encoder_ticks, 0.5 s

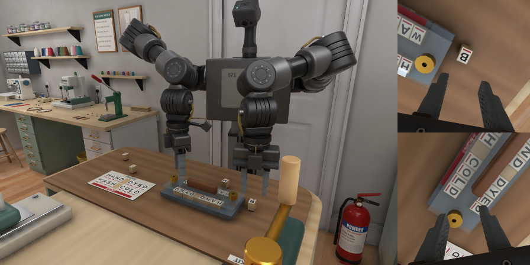R joints 118 15 -127 98 -57 22 -131, 543 -159 99, 0 0 -100, 85 53 0, 40. L joints 106 1 -115 69 -73 23 158, 601 69 92, 0 1 -100, 1 100 1, 40. Torso joints 723. Base. Camera 1186 86 433, -92 -26 -30, -27 96 -2
3388,2218,598,3168,1398,2300,556,40,3256,2063,745,2836,1215,2314,3840,40,723,0,0,2048

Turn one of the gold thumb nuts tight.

3403,2241,548,3204,1441,2286,219,40,3244,1983,757,2774,1207,2324,3862,40,722,0,0,2048
